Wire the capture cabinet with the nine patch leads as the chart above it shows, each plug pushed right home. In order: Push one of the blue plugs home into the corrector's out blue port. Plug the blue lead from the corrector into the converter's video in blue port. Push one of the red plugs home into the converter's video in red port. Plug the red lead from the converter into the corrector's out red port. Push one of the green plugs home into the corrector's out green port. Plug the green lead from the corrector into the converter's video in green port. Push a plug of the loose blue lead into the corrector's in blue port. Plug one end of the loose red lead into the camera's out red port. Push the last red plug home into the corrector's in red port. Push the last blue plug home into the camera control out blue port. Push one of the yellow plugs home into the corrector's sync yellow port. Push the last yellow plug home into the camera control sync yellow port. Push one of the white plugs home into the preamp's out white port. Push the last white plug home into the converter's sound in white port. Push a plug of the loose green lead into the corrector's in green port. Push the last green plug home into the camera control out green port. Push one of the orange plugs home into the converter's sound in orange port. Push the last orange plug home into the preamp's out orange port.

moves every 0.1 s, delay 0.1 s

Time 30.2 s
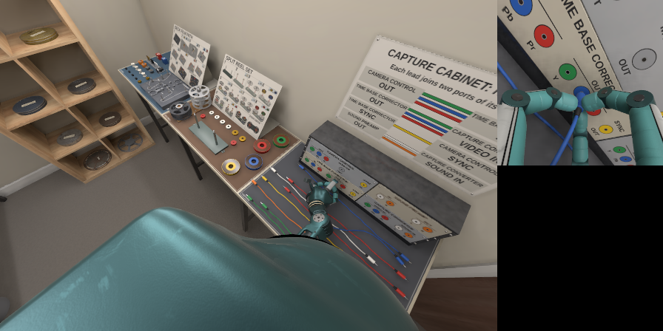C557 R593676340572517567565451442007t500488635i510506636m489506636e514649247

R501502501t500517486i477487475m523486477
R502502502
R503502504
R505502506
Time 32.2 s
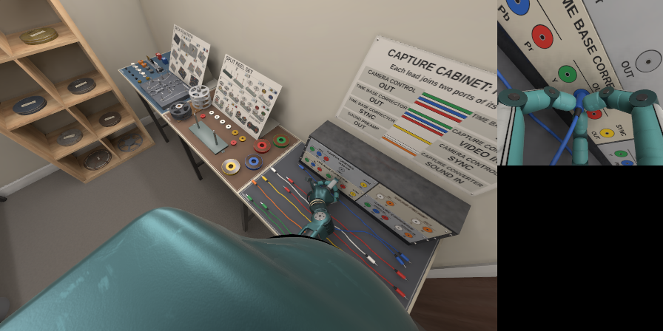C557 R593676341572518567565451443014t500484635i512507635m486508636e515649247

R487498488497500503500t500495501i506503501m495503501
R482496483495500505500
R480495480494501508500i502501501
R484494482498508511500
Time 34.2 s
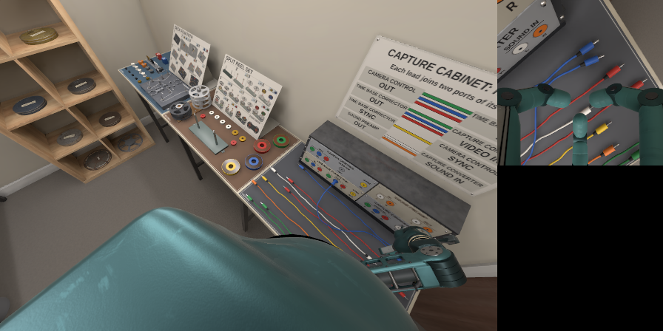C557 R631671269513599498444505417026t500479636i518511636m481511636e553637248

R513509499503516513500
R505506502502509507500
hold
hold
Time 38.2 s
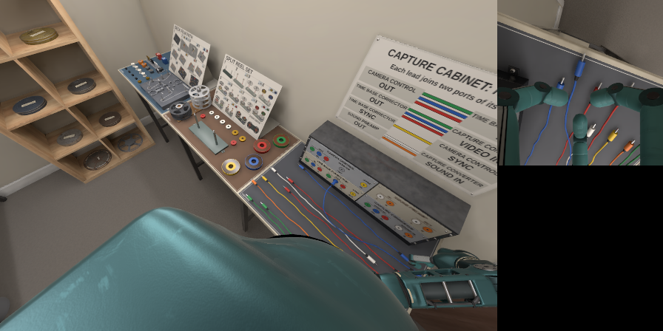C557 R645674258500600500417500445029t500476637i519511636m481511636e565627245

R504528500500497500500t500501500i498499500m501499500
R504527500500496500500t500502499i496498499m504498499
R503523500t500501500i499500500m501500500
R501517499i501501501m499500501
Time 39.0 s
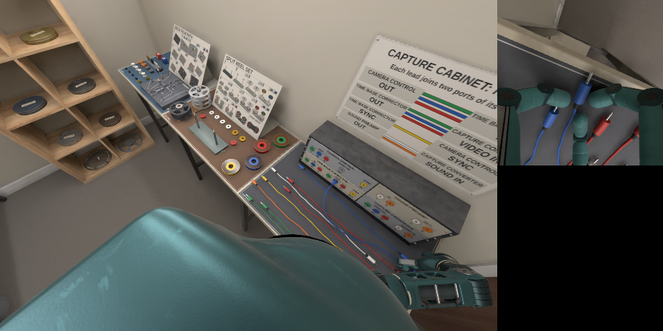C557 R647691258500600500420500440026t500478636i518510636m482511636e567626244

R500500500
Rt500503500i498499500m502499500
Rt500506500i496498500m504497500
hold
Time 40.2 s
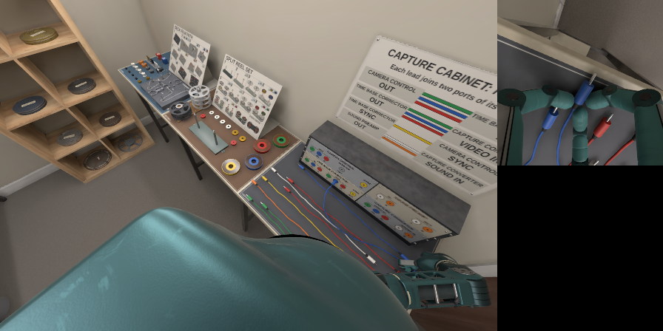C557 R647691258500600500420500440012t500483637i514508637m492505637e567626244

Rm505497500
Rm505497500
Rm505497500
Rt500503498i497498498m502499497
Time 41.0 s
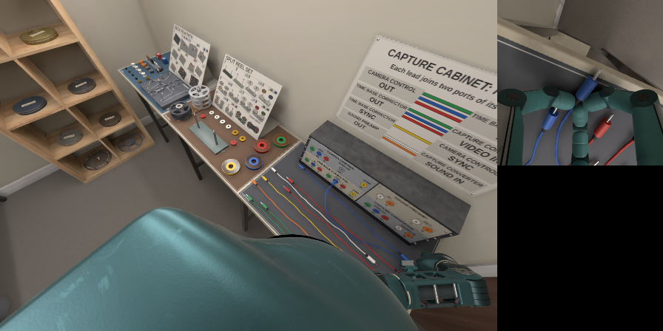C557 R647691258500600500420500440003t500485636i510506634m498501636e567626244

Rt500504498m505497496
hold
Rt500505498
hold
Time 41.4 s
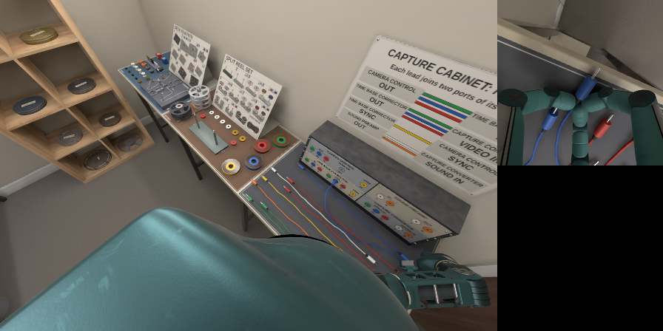C557 R647691258500600500420500440003t500485636i510506635m498501636e567626244

hold
R500496500
R500492500500500499500
R499489501500500495500i496498498
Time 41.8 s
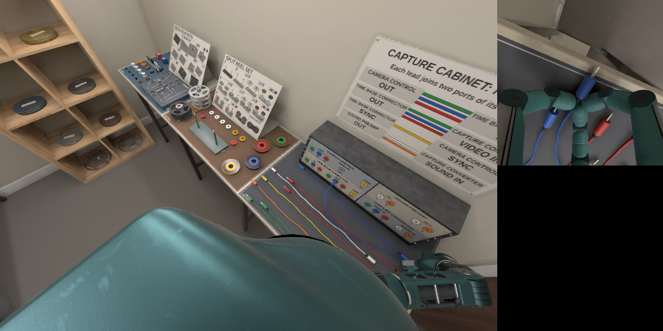C557 R647689258502600500420501440003t500485636i510506635m498501636e567626244

R497488502500499491500
R493483504497495487500
R488479508493489484500
R483480513487480484500m506497495
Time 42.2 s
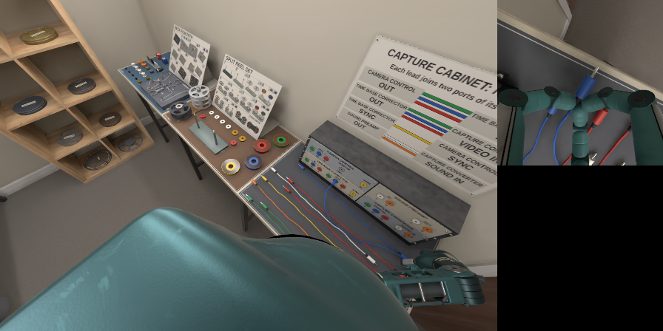C557 R644681261522597495429512430003t500485636i510506635m497501636e555635245

R479484516481473486500t500506497i495497497m507496495
R477487519479470487500i494497496m508496494
R475490521478469489500t500507497
R472493523478468490500t500507496m508495493
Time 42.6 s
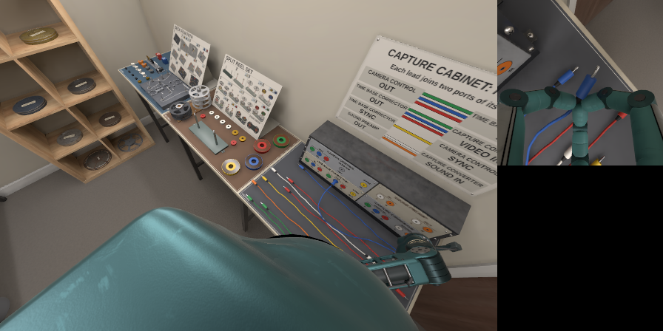C557 R634675269546586480469495405002t500486636i509505635m498501637e541642249

R471496524478467491500t500506497i495497497m507496494
R471499526478466493500i494497496m508495493
R473501527477465494500t500507496
R477504527478465495500
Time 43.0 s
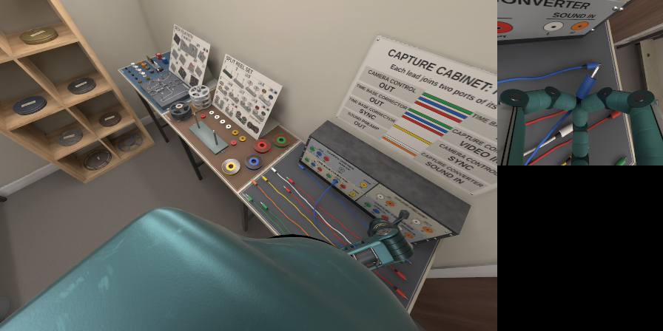C557 R624674279564575482511468406002t500486636i509505635m498501637e530646250

R482507526479465497500
R489510526481468499500
R496513524485474501500
R503513520491485504500
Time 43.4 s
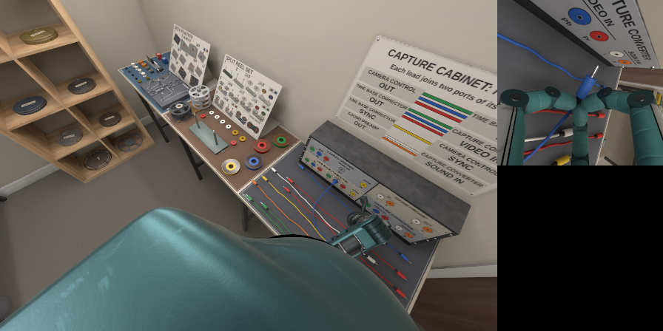C557 R618678290572569494548444433002t500486636i509505635m498501637e529646253

R507512515495494505500t500506497i495497497m507496494
R505507508t500505497i496498497m506496495
hold
hold
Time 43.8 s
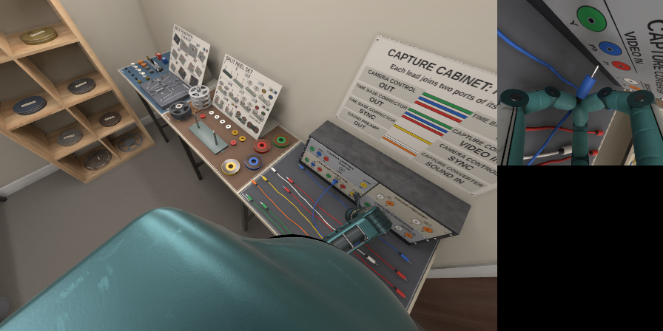C557 R620682294569572494554443439002t500486636i509505635m497501637e533644255

hold
hold
R503500504502500500500
R506499507503500499500
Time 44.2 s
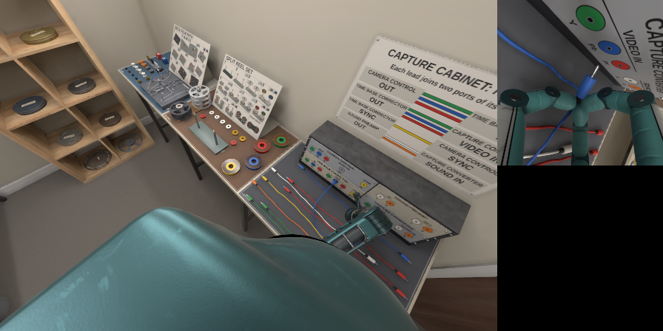C557 R620682295569572495554444438002t500486636i509505635m497501637e534644256

R507499507
R506500506
R505500505
R504499504
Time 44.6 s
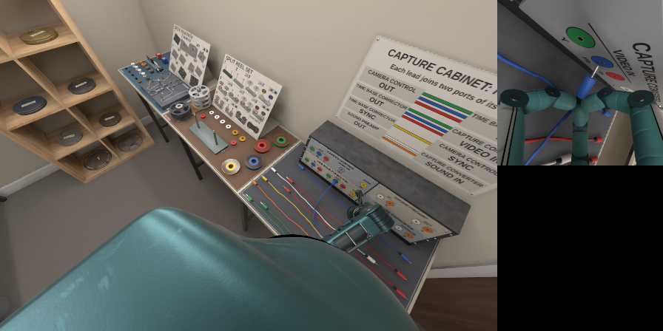C557 R623681298570572496554444437002t500486636i509505635m497501637e536643257

R503499503
R502499503
R500497502501499499500
R499495503502498498500i495497497m507496494
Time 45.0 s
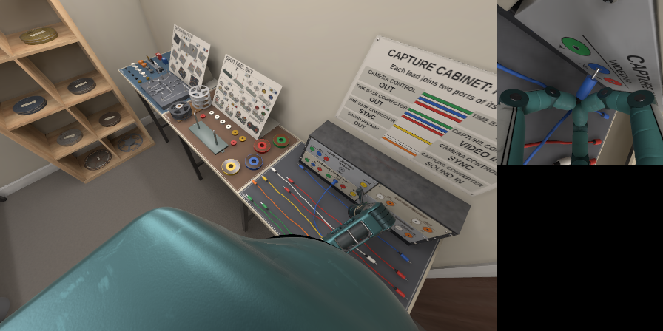C557 R624681298570572497554444437002t500486636i509505635m497501637e537643258

R498494503502497497500t500506497m508495494
R497493503503497497500t500507496i494496496m509495493
R497493504503496497500
R498493504503496497500
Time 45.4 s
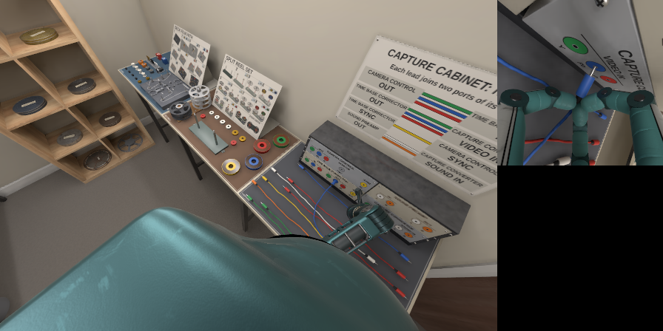C557 R622678299573569503555444438002t500486637i509505635m497501637e534644256

R498492504503496497500
R499492505503497497500t500505497i496498497m507496495
R501495505502498498500i497498498m506497496
R503497505i496498497m507496495
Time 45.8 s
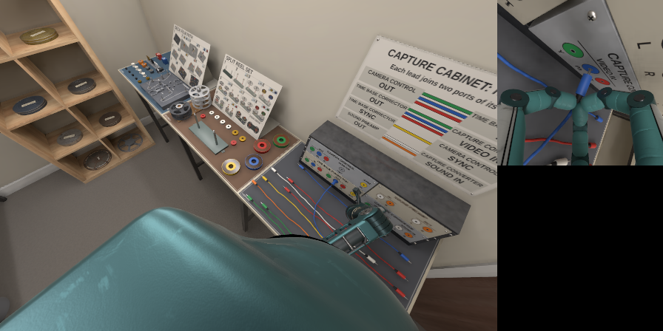C557 R622676301574566508556445438002t500486637i509505635m497501637e532645255

R502499503500499499500t500506496
R502499502i494497496m508495494
Rt500507496m509495493
hold
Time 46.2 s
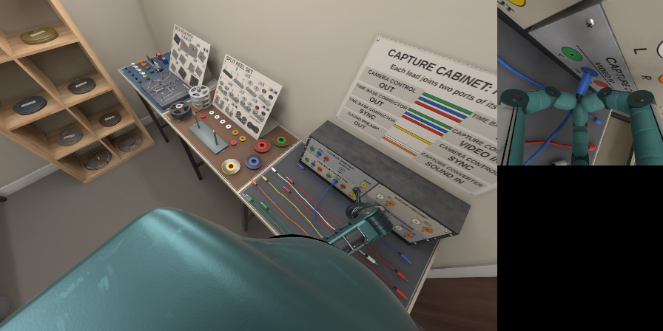C557 R622676301575566508556444438002t500486637i509505635m498501637e533645255

R501499502
R500499501t500505496i497498497m504498495
R500499500502499499500t500500498i502501499m494503498
R500500501507493496500t500496499i506504501m487507500
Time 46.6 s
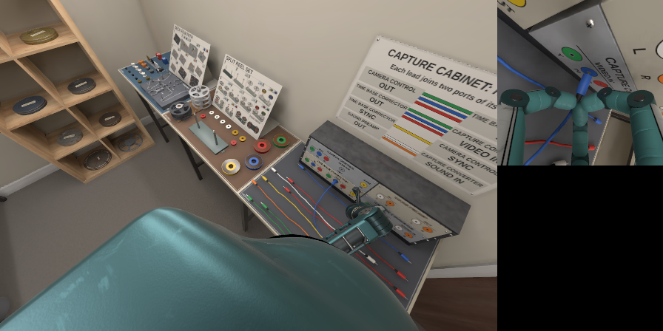C557 R622676301575565509556445438003t500486637i510506635m497502636e532645254

R501502502512487492500t500496500m486508501
R501502502514485490500t500496501i505503502m487507501
R502502502514485490500m495503501
R502502503514484490500t500499500
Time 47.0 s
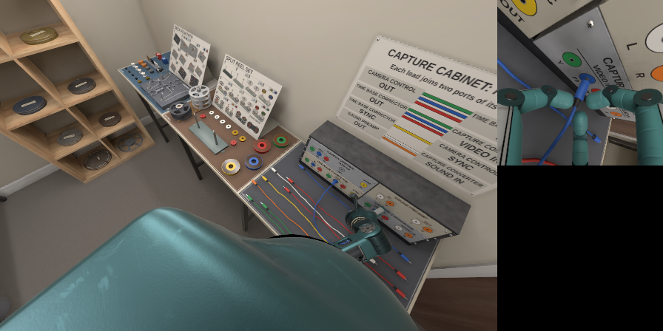C557 R622676303578551537562449440021t500481637i515509636m483510636e527647249

R503502504514484490500m501499500
R503503504514484490500t500501500
R503502504514485490500t500503500i498499500m503498500
R503500504512491490500t500502499i497498499m503498499
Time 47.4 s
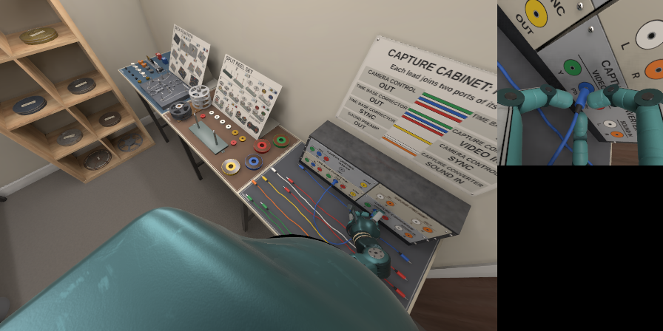C557 R623677305572529563568452445020t500482637i516509637m484509637e529647246

R503499503509497491500t500506496i492495495m508495495
R502500502505499495500t500504500i496498500m504498500
R500500501501500498500i497498501m503498501
R500500501t500501500i498499500m502499499
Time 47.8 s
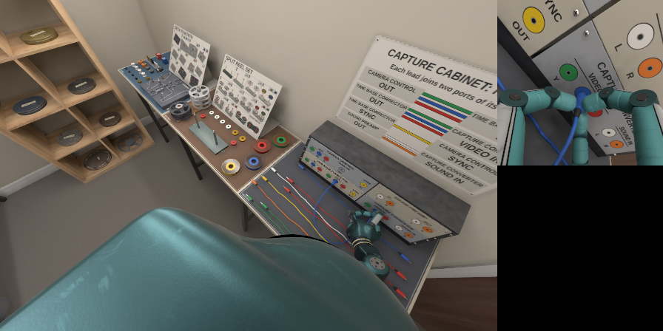C557 R624676306572517567565451442010t500486636i511506636m488507636e530646246

Rt500508493i489493490m512493489
Rt500514487i481489480m520488479
Rt500516486i478488477m522487478
Rt500515489i479488479m521488480
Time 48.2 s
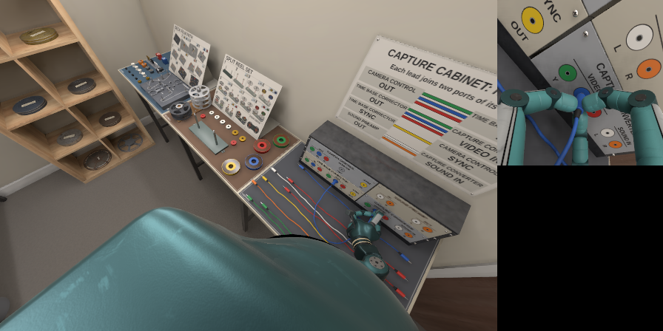C557 R625676306573517567565450442008t500487634i510506634m489506634e530646246

R499502501
R500502502
R502502503
R504502504
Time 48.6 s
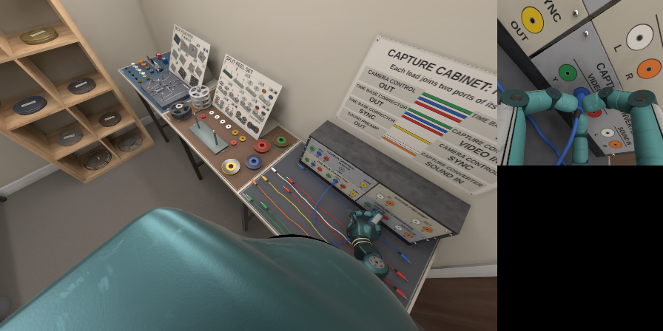C557 R625676307573517567565450442008t500488634i510506634m489506634e531646246

R505502506
R507502508
R509502509
R509503509
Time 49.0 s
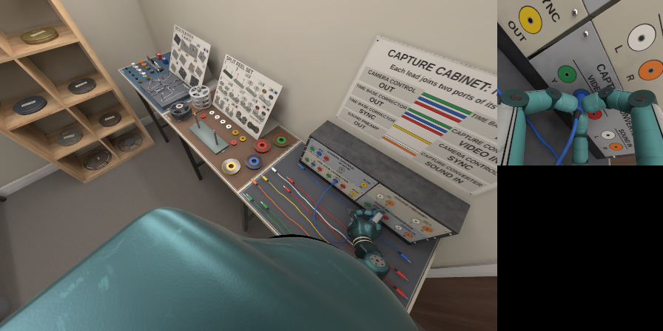C557 R627676308573517567565451442008t500488634i510506634m489506634e533646247

R508503509
R509503509
hold
hold
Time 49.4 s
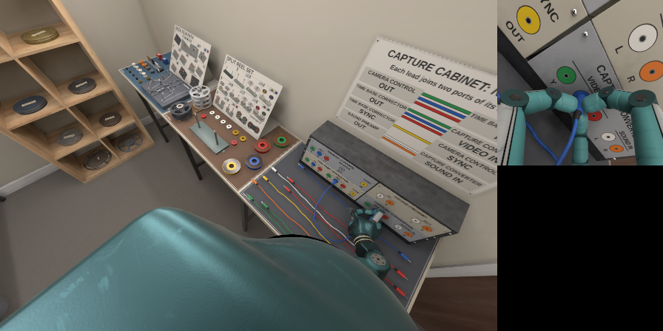C557 R627676309573517567565451442008t500488633i510506633m489506634e534646248

R505503506
R502503503t500511492i483490487m517490487
R501502502t500504497i494496496m507496496
R500501502t500499500i499500500m501500500
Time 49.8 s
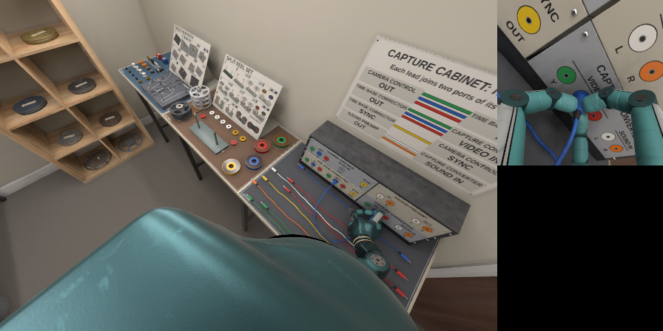C557 R626676308573517567565450442008t500487634i510506634m489506634e532646247

R500501502t500498500i501500500m499500500
Rt500498500i501501500m498501500
R500500500t500498500i502501500m498501500
R497499498t500495500i505503500m496502500
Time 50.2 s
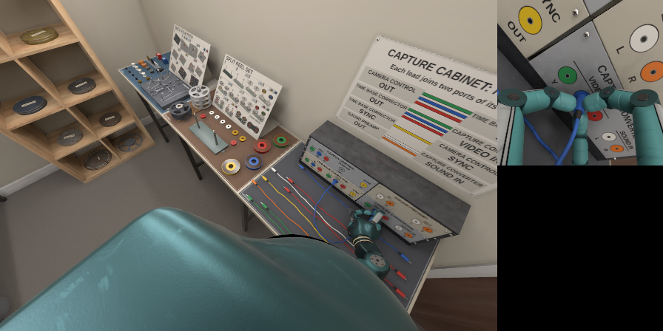C557 R625676307572517567565451442013t500485634i512507634m487508634e531646246

R492499493499500501500t500495501i506504501m495503501
R487499488497500503500t500496502i505503502
R482497482495500506500t500497502m497502502
R479495479494501508500i502501501
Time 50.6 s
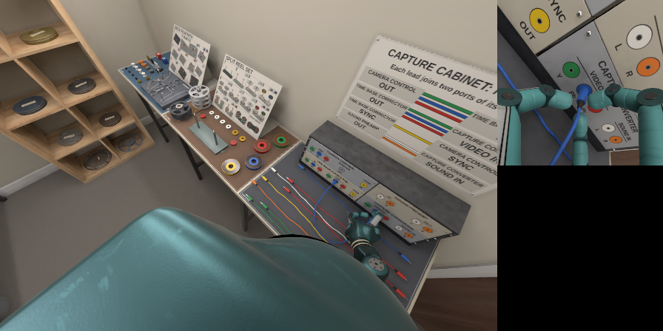C557 R619675301571526565568452445024t500480636i517510636m482510636e526647244

R481493481498508512500i501501501
R486492484502516515500
R491490480505524520500
R495488473506529525500
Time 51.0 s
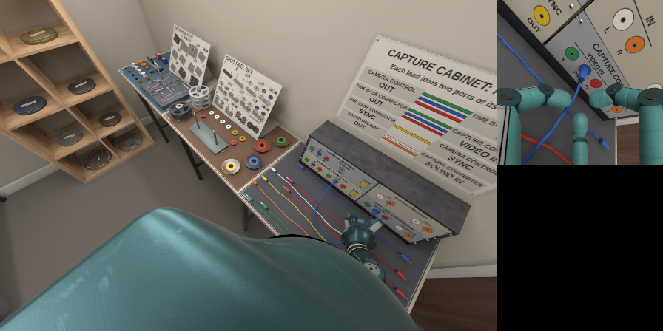C557 R614672293577540550563467430025t500479636i518510636m482510636e516649243

R501488468507531527500
R507490465507532527500
R513491463507533527500
R517493463507532527500
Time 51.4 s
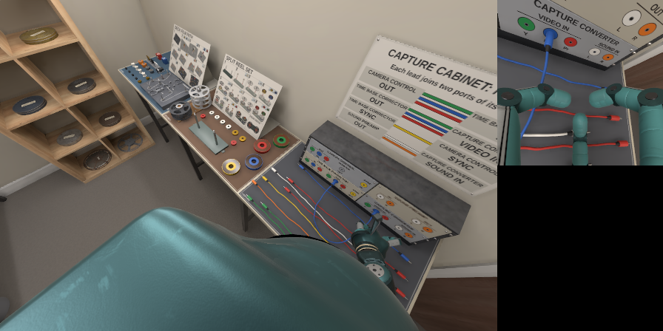C557 R616668278571567520531495405025t500479636i518510636m482510636e518649243

R519495464507532528500
R520497467507532528500
R522500471507532527500
R522503475507532527500
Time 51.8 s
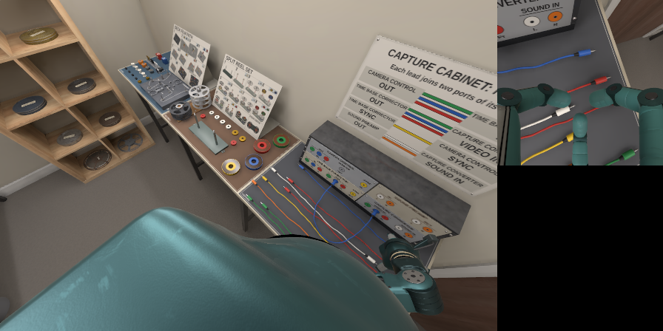C557 R624668263542591501482509402025t500479636i518510636m482510636e537645243

R520507483506531526500
R518511491506529524500
R514512498505524520500
R510510501504517515500
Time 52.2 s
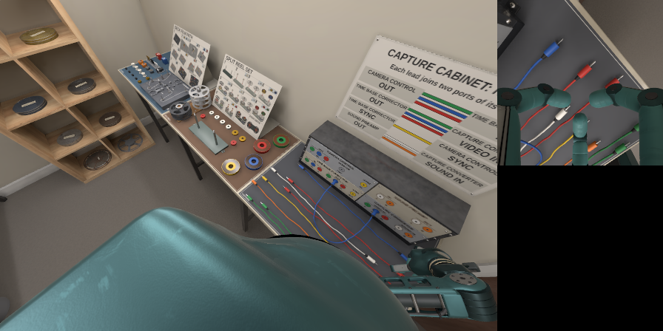C557 R631672257507600499441503419025t500479636i518510636m482510636e554636243

R505505502502509507500
R501501501
hold
hold
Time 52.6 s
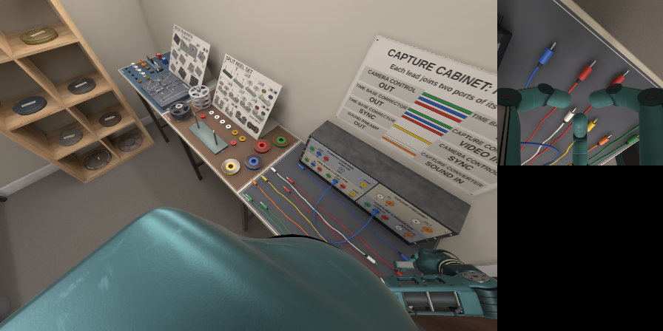C557 R632673258500600500434500425025t500479636i518510636m482510636e557634243

R499512500500500500500t500497500i503501500m497501500
R499524499
R498529499
R499527499
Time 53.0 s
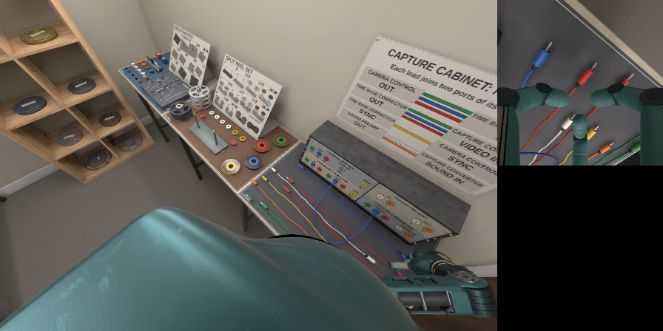C557 R632683258500600500434500425031t500476636i521512636m480512636e555635243

R499522499
R499517500
R500513500
R500509500
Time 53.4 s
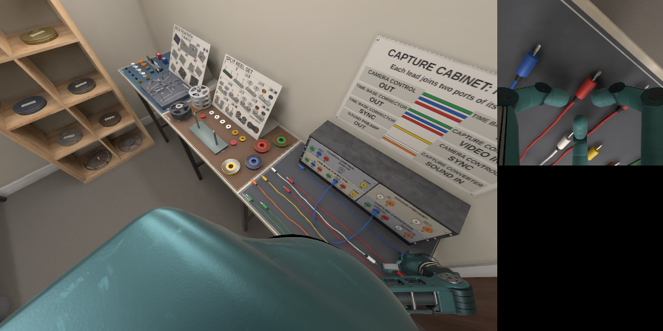C557 R632690258500600500434500425031t500476636i521512636m479512636e554636243

R500504500
hold
Rt500504500i498499500m502499500
Rt500506500i496498500m504498500
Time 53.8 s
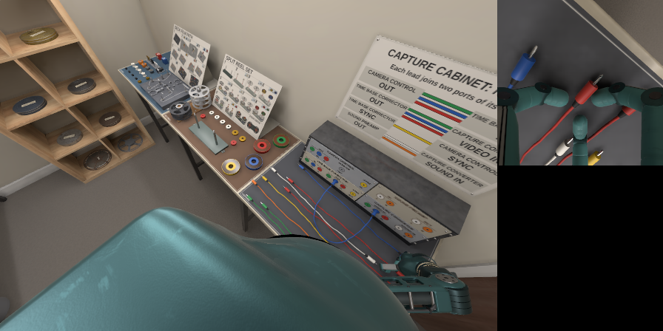C557 R632691258500600500434500425029t500478636i520512636m480512636e554636243

hold
Rt500504500i496498500m504498500
Rt500503500i496498500m504498500
Rt500503500i496498500m504498500
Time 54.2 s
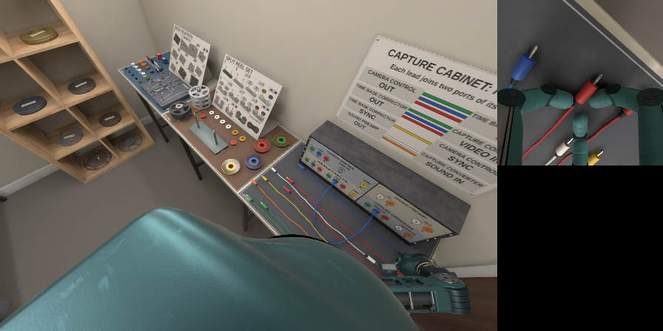C557 R632691258500600500434500425019t500483636i516509636m484509636e554636243

Rt500503500i496498500m504498500
Rt500504500i496498500m504498500
Rt500499500i496498500m504498500
R500501500i500500499m504498500
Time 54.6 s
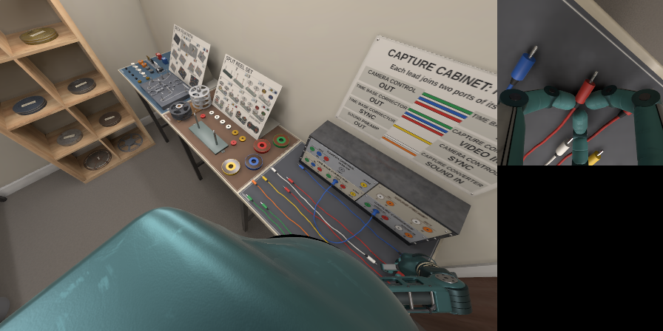C557 R632691258500600500434500425012t500485637i513508637m488507636e554636243

Ri501500500m504498500
Rm504498500
Rm504498500
Rm504498500
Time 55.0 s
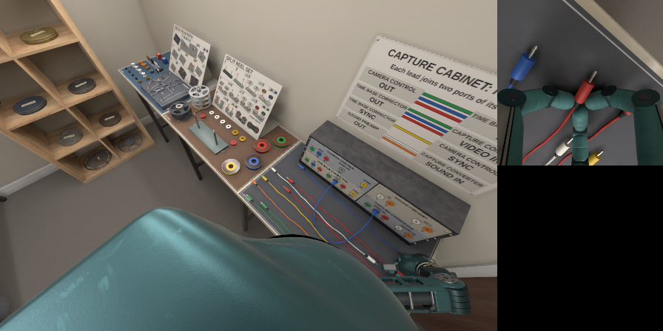C557 R632691258500600500434500425010t500483636i513508636m493504636e554636243

Rm504498500
Rm504498500
Rm504498500
Rm504497500
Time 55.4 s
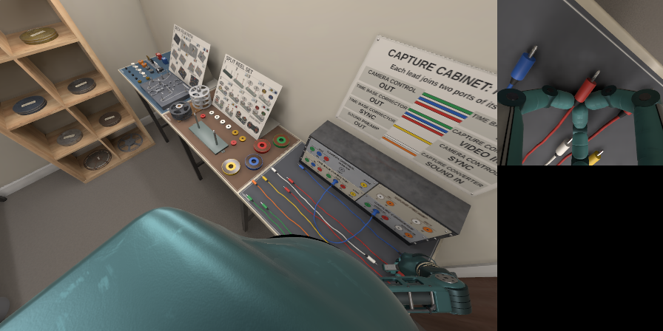C557 R632691258500600500434500425008t500483636i514508636m496502637e554636243

Rt500502499i498499499m501499499
Rt500505498i495497497m504498496
Rt500507497i492495495m506496494
Rt500507497m507496494
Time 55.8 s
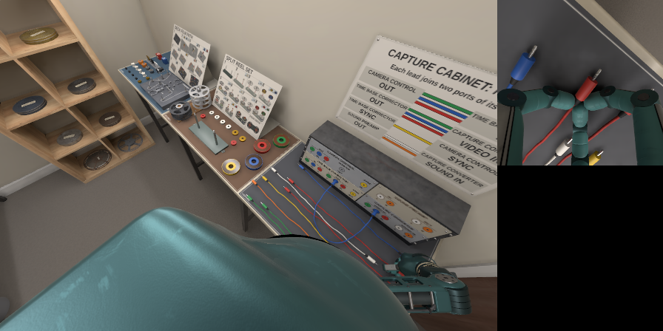C557 R632691258500600500434500425004t500485636i511506635m497502636e554636243

Rt500506497
Rt500504498i497498498m505497496
hold
hold
R500496500
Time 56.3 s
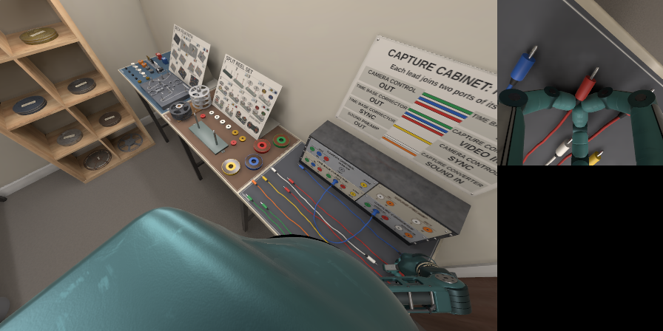C557 R632691258500600500434500425003t500485636i510506635m497502636e554636243

R500491500
R500485501
R499480503499499499500
R496477507494489496500
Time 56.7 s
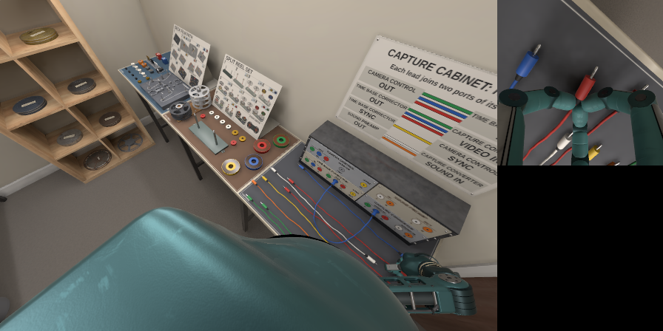C557 R631685258501600499435500424003t500485636i510506635m497502636e554636243

R492478511488478493500
R490480514483470489500
R488484518481466487500
R487488520480465487500t500505498m506497496
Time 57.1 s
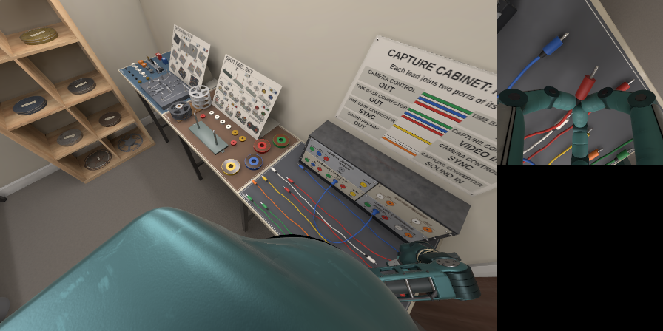C557 R628676263521596481470488405003t500485636i510506635m497502636e549639248

R487492521479464488500
R488496523479464488500
R489499524480464487500
R492503523481464487500i496498498
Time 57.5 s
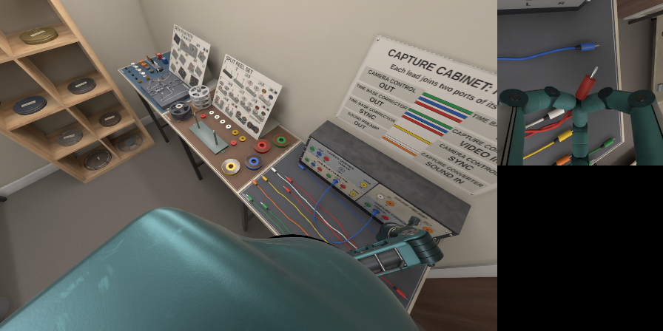C557 R624673272548583472511463408003t500485636i510506635m497502636e539643252

R496506523481465488500t500506497m507496495
R501510523483468489500i494497497m508496494
R505513522486474490500t500507496i494497496
R508514518492485494500m508495493
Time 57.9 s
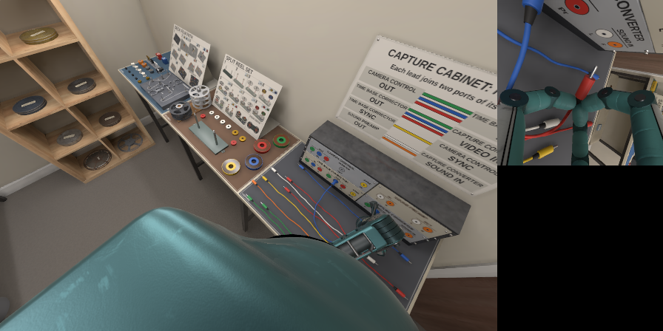C557 R624676282573566482542436436002t500486636i509505635m497502637e532645253

R509512514497495498500t500505497i496498497m506496495
R507507508
hold
R500500500
